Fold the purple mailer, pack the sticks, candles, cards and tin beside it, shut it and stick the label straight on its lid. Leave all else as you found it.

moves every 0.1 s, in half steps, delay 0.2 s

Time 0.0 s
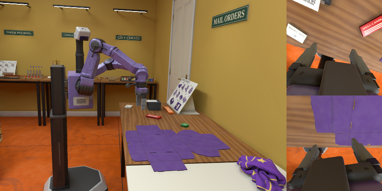C511 R500588594500600500533500406094e428493610 L494590703500600500533500406094e426530753

hold
R500496500 L500496500
R500486500e500486500 L500486500e500486500
R500472500e500470500 L500472500e500472500
R500454500e500454500 L500454500e500454500
R497442500e497446500 L497442500e499446499
R499436501e494444500 L499436499e499442499
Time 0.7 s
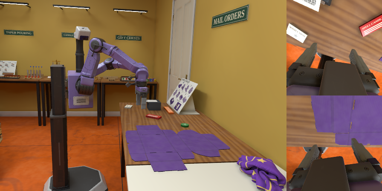C511 R500586594500600500533500406094e428492610 L494588703500600500533500406094e426528753

R500436500e496444502 L500436500e499442499
R500442500e499446501 L500442500e499444499
R500446500e500446500 L501446501e500446500
R500448500e500446500 L500448500e500446500
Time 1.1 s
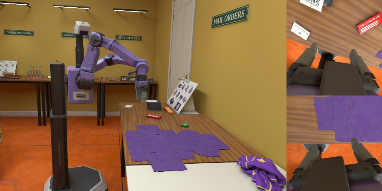C511 R500576594500600500533500406094e427483610 L494578703500600500533500406094e426519753

R500448500e501446499 L500448500e500448500
R500446500e500446500 L500446500e500446500
R500446500e500446500 L500446500e500446500
R500444500e500446500 L500444500e500446500
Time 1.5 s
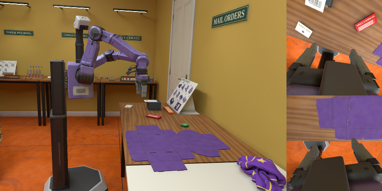C511 R500567594500600500533500406094e427473610 L494569703500600500533500406094e426509752

R500448500e500446500 L500448500e500446500
R500450500e501446499 L500450500e501448501
R499460501e506448500 L499460501e502452504
R499472501e506462500 L500472500e502466504
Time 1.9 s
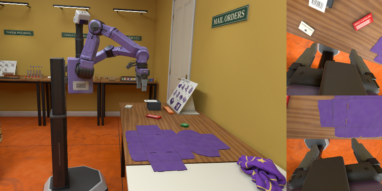C511 R500558594500600500533500406094e427464610 L494559703500600500533500406094e426500752

hold
R500496500
hold
hold
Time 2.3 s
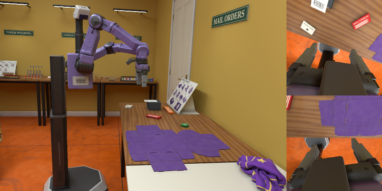C511 R500552594500600500533500406094e428457610 L494554703500600500533500406094e426494753

hold
hold
B500500497
B500500492
B500500484
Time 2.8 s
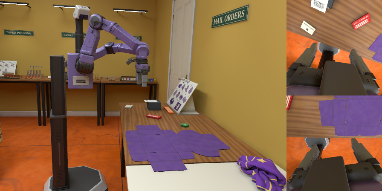C511 R500552594500600500533500406094e428457610 L494554703500600500533500406094e426494753

B500500476
R498500496 B500500469
B500500463
B500500457
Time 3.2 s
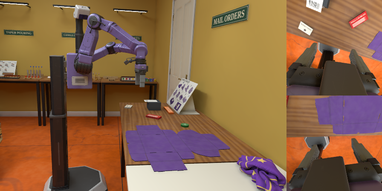C511 R496552588500600500529500404094e426457608 L496554697500600500528500404094e430494751

L499500499 B500500451
B500500444
B500500439
L500498497 B500500434
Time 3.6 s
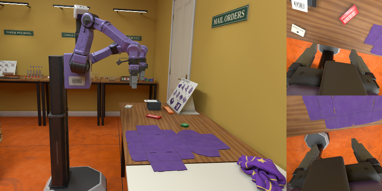C511 R486552573500600500516500401094e419457602 L499554681500600500516500401094e439494743

R497500497 B500500429
B500500424
L499500499 B500500421
B500500418
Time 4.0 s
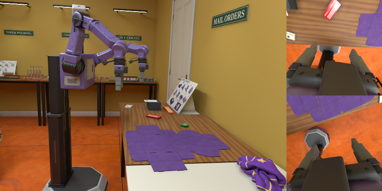C511 R466552552500600500498500400094e406457594 L500554656500600500497500400094e452494729

B500500415
B500500412
B500500410
B500500409
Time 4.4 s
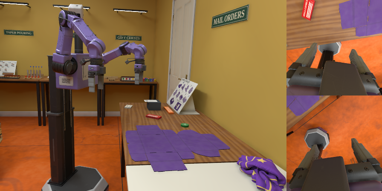C511 R437552533500600500474500403094e389457587 L494554626500600500474500403094e464494708

B500500408
B500500408
R499498501 B500500408
B500500409
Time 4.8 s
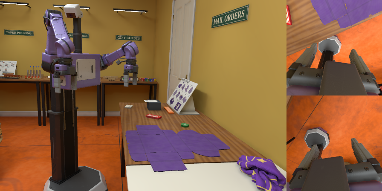C511 R402552520500600500451500413094e369457585 L480554596500600500451500413094e472494683

B500500411
B500500413
B500500416
B500500419
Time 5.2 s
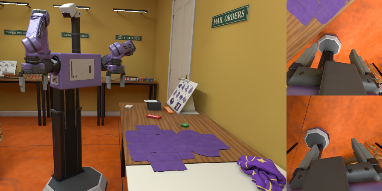C511 R364552517500600500431500428094e349457588 L459554571500600500430500428094e474494657

B500500423
B500500427
B500500431
B500500436
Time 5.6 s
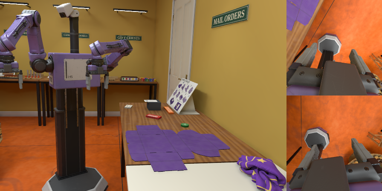C511 R328552523500600500415500448094e328457597 L433554551500600500415500448094e467494628

R503500500 B500500442
B500500448
B500500454
B500500460
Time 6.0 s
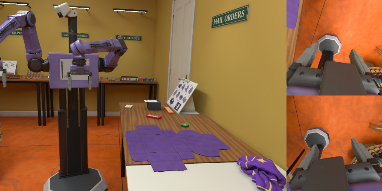C511 R307552531500600500408500461094e319457603 L415554543500600500408500461094e461494616

L504500501 B500500467
B500500474
R503498500 B500500481
B500500488
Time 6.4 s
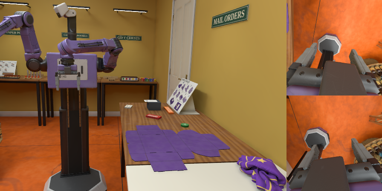C511 R293552538500600500404500471094e312457609 L402554539500600500404500471094e455494605

R504498498
B504500499
L501498501 B512500500
B523500500
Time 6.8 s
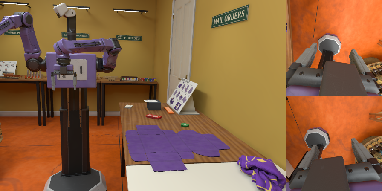C511 R289552540500600500403500474094e310457611 L398554538500600500403500474094e453494602

B532500501
B541500501
B549500501
B556500501
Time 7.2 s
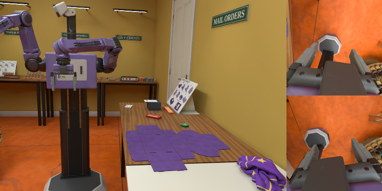C511 R292552531500600500403500474094e312457604 L401553529500600499403500474094e455494595

L501502499 B562500501
B567500500
B571500500
B574500501
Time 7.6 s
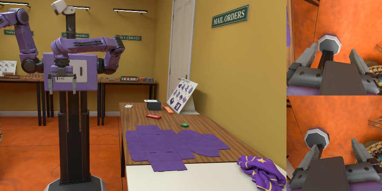C511 R298552509500600500404500474094e318457583 L407553507500600500403500474094e461494574

B575500501
B576500501
B575500500
B573500501
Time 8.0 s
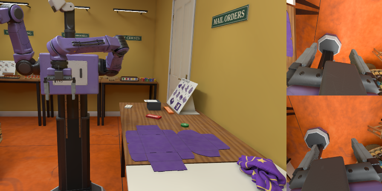C511 R306552480500600500404500474094e326457554 L415554478500600500403500474094e469494546

B568500501
B564500501
B558500500
B551500500
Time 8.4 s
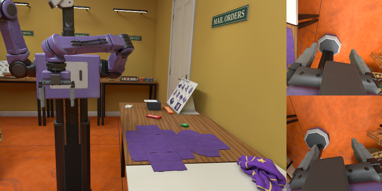C511 R314552451500600500404500473094e334457526 L423554450500600500404500474094e476494517

B543500500
B535500500
B526500500
B517500500
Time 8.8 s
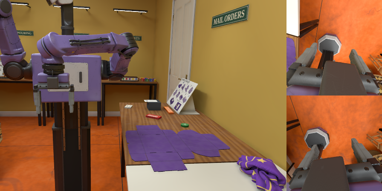C511 R319552432500600500404500473094e339457505 L428554430500600500404500474094e482494497

B508500501
B502500504
B499500511
B499500519
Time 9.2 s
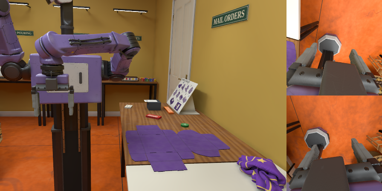C511 R321552426500600500404500473094e342457497 L430554425500600500404500474094e484494489

B500500528
B500500536
R506500497 L504500498 B500500544
L504500501 B500500551
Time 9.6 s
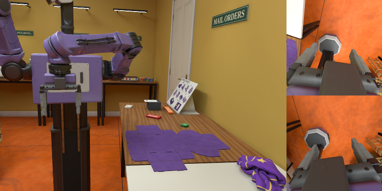C511 R328552422500600500405500468094e344457495 L437554427500600500405500468094e487494493

B500500557
B500500563
B500500569
B500500574
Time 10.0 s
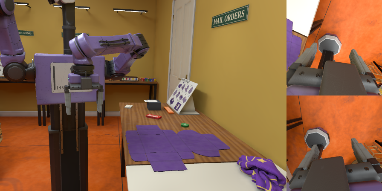C511 R348552413500600500411500454094e353457488 L455554434500600500411500455094e494494506

R503500500 B500500579
B500500583
B500500586
B500500588
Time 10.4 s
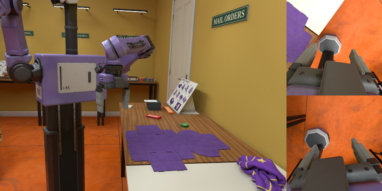C511 R379552405500600500423500437094e367457479 L479554448500600500422500437094e502494526

B500500589
L500500503 B500500590
B500500590
L500498503 B500500590
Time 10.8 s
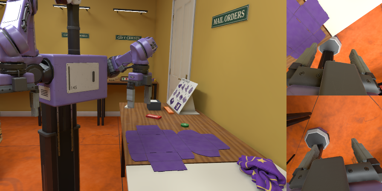C511 R416552404500600500441500420094e385457473 L502554471500600500440500420094e505494551

B500500588
B500500586
B500500582
B500500578
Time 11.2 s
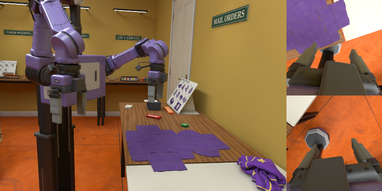C511 R452552413500600500462500407094e405457472 L519554499500600500462500407094e502494578

B500500574
L499500499 B500500569
B500500563
R499500499 B500500556
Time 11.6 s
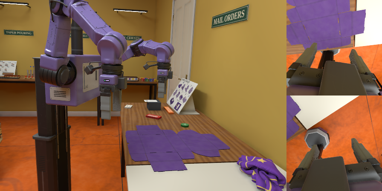C511 R481552427500600500483500401094e423457475 L528554526500600500483500401094e494494600

B500500549
B500500542
R499500499 L500500497 B500500534
R499500499 B500500527
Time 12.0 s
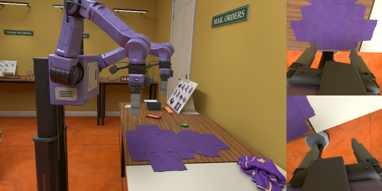C511 R499552441500600500499500400094e435457480 L530554545500600500498500400094e485494614

B500500518
R497500497 B500500510
L498500496
R497500497
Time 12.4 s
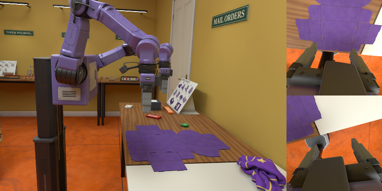C511 R506552448500600500506500400094e441457483 L530554554500600500505500400094e479494620

hold
hold
hold
hold
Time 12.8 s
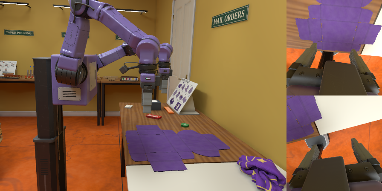C511 R506552448500600500506500400094e441457483 L530554554500600500505500400094e479494621

L503502503501500499500
L511510505503496494500
L524520509505494489500
L542534514508490480500
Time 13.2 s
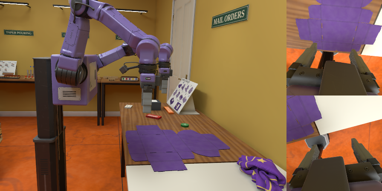C511 R506552448500600500506500400094e441457483 L531554554501600500505500400094e479494620

L557544518509486470500
L570552522511484461500
L580558523510484454500
L590562521508486447500
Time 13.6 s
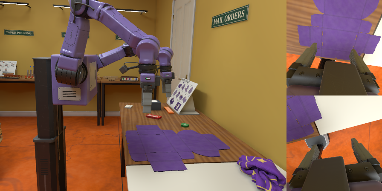C511 R506552448500600500506500400094e441457483 L538560556513599505512504401094e480495620

L595564515504490440500
L595566504498496438500
L587566489492504438500
L574564468482512440500
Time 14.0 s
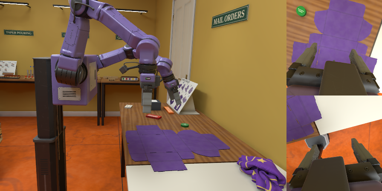C511 R506552448500600500506500400094e441457483 L555572560545589511521501402094e482501619

L559560448473522444500e513540501
L544550435463530452500e510534504
L531534425455536460500e507528507
L521512424448540471500e503522517
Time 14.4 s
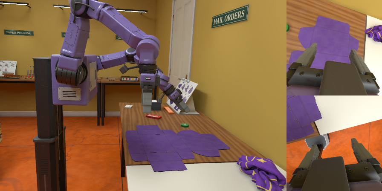C511 R506552448500600500506500400094e441457483 L565581554569572499512486402094e484506618

L512494432444544483500e502516524
L501484443448546498500e500510530
L484488458455546510500e498506531
L468504478465544522500e497508535
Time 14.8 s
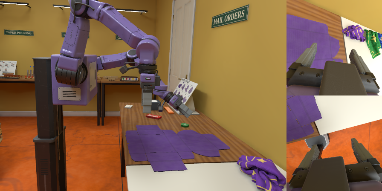C511 R506552448500600500506500400094e441457483 L569583542575555463487458410094e485510620

L452524499479542535500e495504534
L443544526492538544500e495506534
L437562550507532551500e494506533
L433574577520524554500e494506533
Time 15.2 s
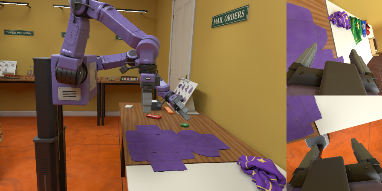C511 R506552448500600500506500400094e441457483 L564584538555554436473439425094e485511625

L436582601533514555500e495506528
L442582624541504555500e494504527
L450578639548496551500e492502526
L457570649554490545500e495506523
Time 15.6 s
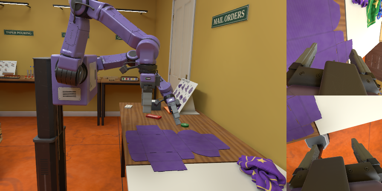C511 R506552448500600500506500400094e441457483 L553596550527574438481441421094e484512630

L466558654555486538500e495502520
L474546651556482531500e495502517
L481534644555480524500e495502514
L485522631550480517500e495500514
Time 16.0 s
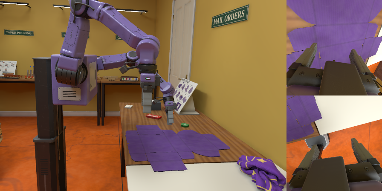C511 R506552448500600500506500400094e441457483 L546608575508593464498464407094e483513635

L490514614543482513500e496500510
L493506595536484509500e497500509
L497504574530488506500e497502506
L499502551521490504500
